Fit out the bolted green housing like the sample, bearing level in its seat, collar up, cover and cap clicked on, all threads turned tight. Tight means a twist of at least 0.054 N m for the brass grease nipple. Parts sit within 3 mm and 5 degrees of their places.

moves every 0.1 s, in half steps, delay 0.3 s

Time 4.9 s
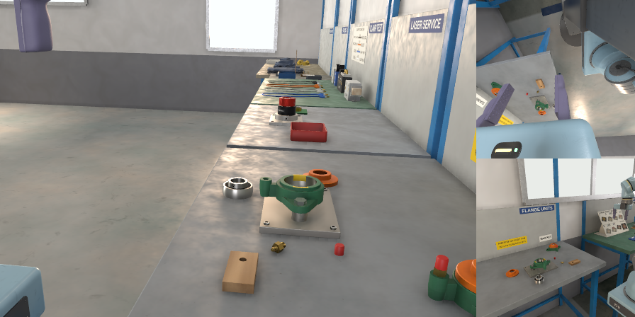C516 R453502312499600500401499511072e379442342

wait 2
R504500502497500501500
R510500507492498503500
R517500512487496505500
R524500515482494507500
R529502518479494508500
R538502523474492508500
R546502529468488508500
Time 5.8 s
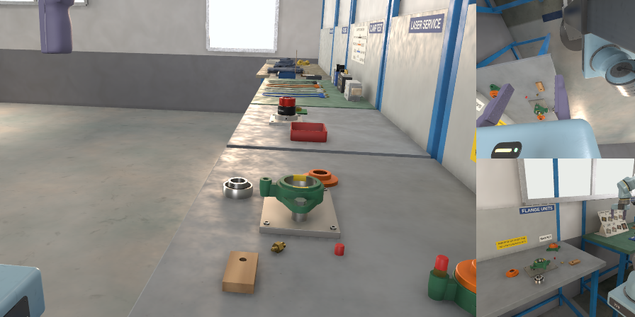C516 R457502314496599491400497509072e382441345

R552502536464486506500
R558504541463484505500
R565506551462480503500
R570510560460478502500
R574514570461474500500
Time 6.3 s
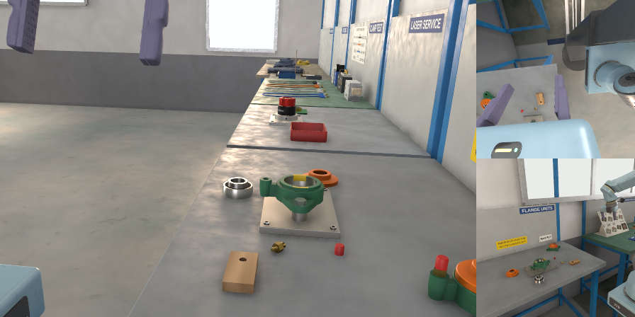C516 R470503322492592461400491499072e395439353

R580522582460468495500
R579528592463466494500
R578534605467462492500e565512555
R575544617471456491500e563516550
R571556630474452490500e565520555
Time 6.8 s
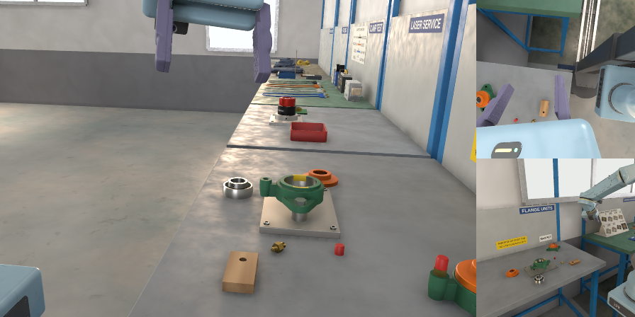C516 R490508342508571430404488477072e412439367

R561564643480450491500e562524558
R545568640488452492500e554524555
R529574640494452493500e551526553
R519578640498452495500e547528552
R503580640503452499500e544532548
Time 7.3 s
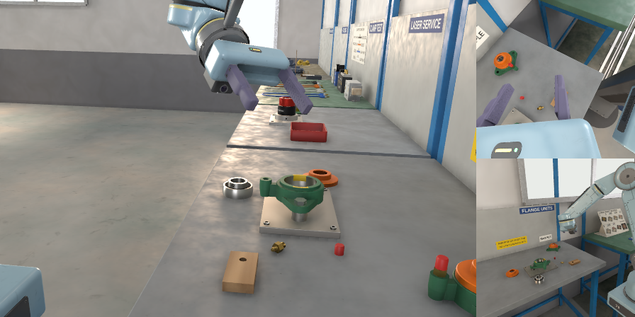C516 R508523378545553428421487440072e429445383

R491578634506456501500e540532544
R480576624510460502500e536532542
R472570612511464505500e529530537
R465564603510466507500e527528534
R463558593512470508500e525526528
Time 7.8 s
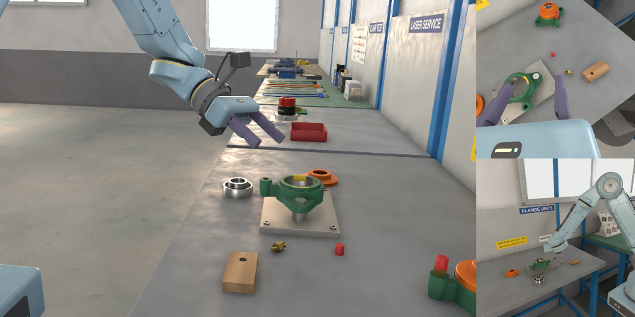C516 R508545415571554455453490412072e441454396

R463550578513476506500e520524524
R466540561510480507500e515520520
R470530548508484506500e513514515
R479520532505488502500e510510511
R487514520504492502500e506508507
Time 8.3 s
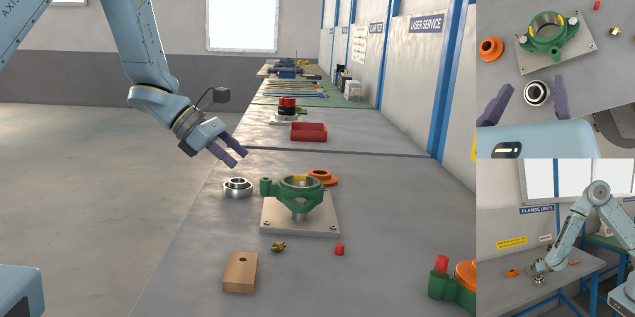C516 R498560439576562481477497403072e447461404

R494506508
hold
R500500500
hold
R500500500500500500484
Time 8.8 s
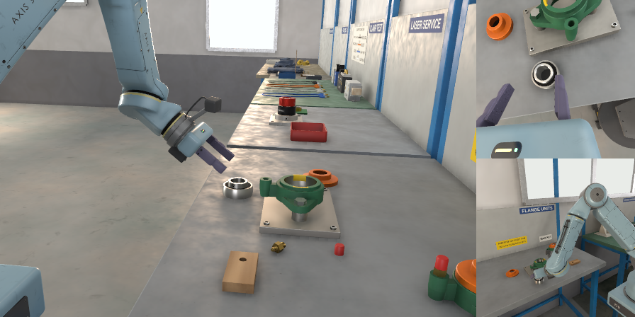C516 R494563444576564487483500401072e448462406

R507506499
R513516499
R521526498499500502500
R524530500499500502494
R522528501
R516520503
R511512505
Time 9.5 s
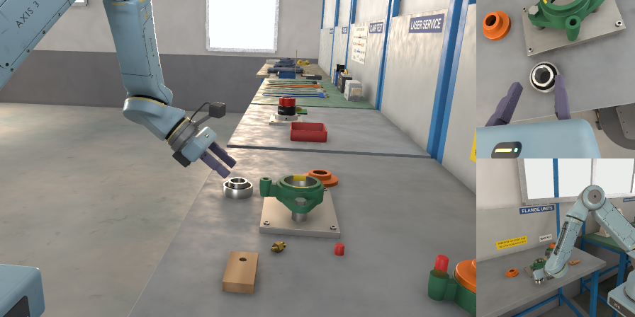C516 R497567443575565487483499401054e452466408

R507506503
R504504502
hold
hold
R500502500500500500460
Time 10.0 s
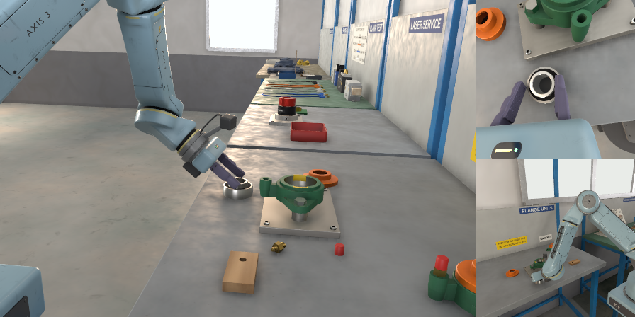C516 R501571444575564487483500401050e454469409

R500502500502500501460
R499502502502500501460
R500504500500500500490
R500504500500500500490
R500504500499500502490
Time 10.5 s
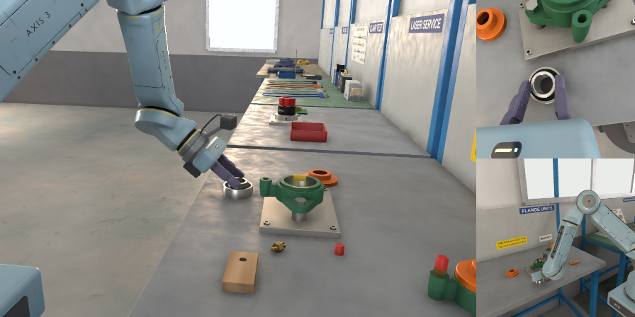C516 R501571444575565487483500401039e454469409

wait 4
R503488499500500504500
R506470496502500510500
R511452490510498522500
R517442486515496535500e500454406
R523448482519494541500
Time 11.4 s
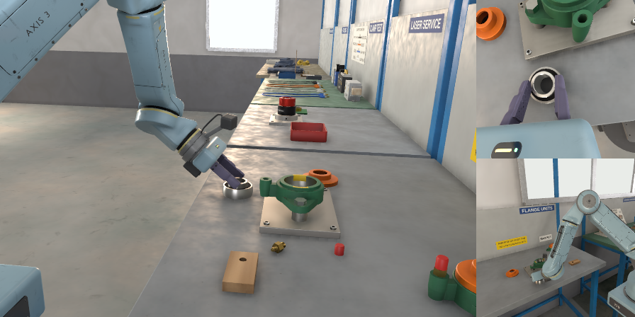C516 R501570444574566487483499401039e454466406

R527458484522492543500
R527464484522492543500
R530466483521492542500e546512407
R532470482520492544500e560532404
R542472475515494550500e579558406
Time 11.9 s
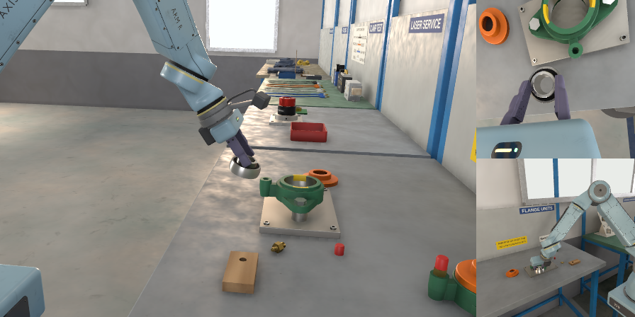C516 R507558440547588503487510401039e456459381

R549472469510494555500e584576419
R555478461504494554500
R552486462496494549500
R550494466489494543500
R547506464485494539500
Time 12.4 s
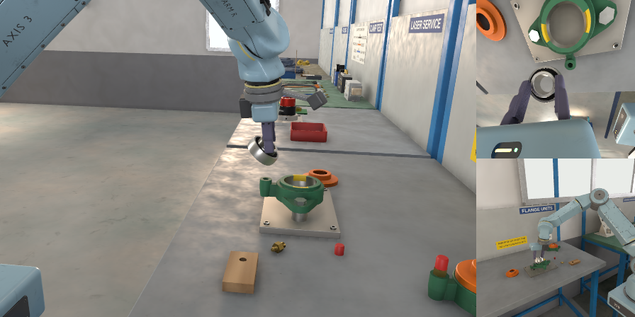C516 R518550434503598517486517403039e476474361

R541516468484494532500
R526516481490496522500
R510514491496498514500
R502506495
hold
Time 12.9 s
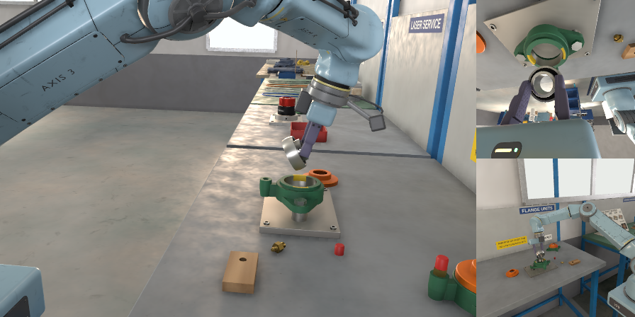C516 R531551425468594506488502401039e486489370

hold
hold
hold
R499510502499500502500
R500522504501502503500
R500528504501502503500
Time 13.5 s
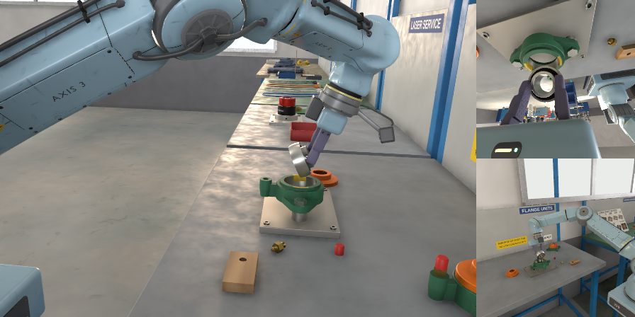C516 R531552424464593504488500401039e487491371

R501530503501502503500
R501526503
R501520503
R500514500
R503510499
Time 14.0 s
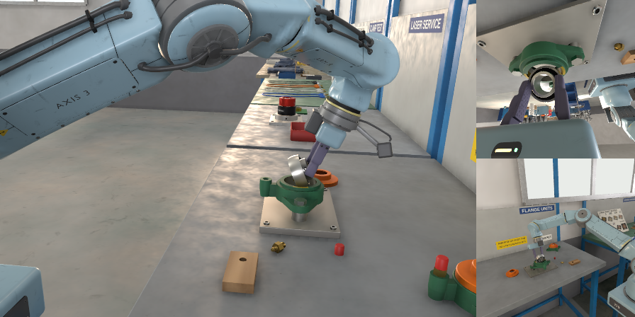C516 R532559425462592505487500401039e489495371

R501506498
R500502500
hold
R497502501500500500510
R497502501500500500509
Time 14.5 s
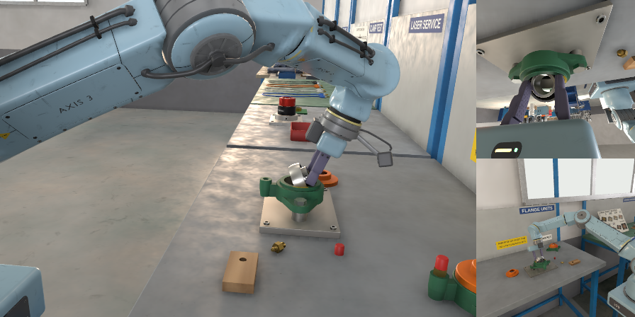C516 R532562425462593505487500401039e490496371

hold
hold
R500500500
R502494501
R504490500499500497460
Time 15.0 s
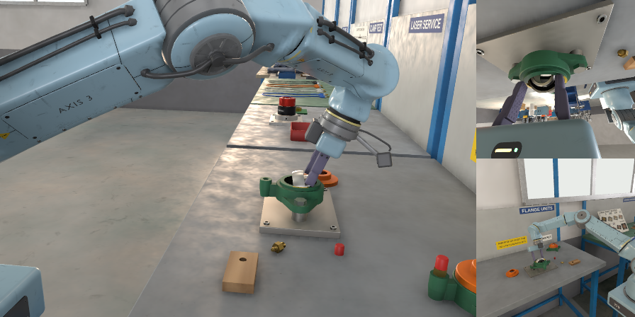C516 R532562425462593505487500401048e490496371

R506490505499500488500
R507492510499500482500e493482497
R507496514496498479500e490482498
R506500516496498479500
R502500516497500483500
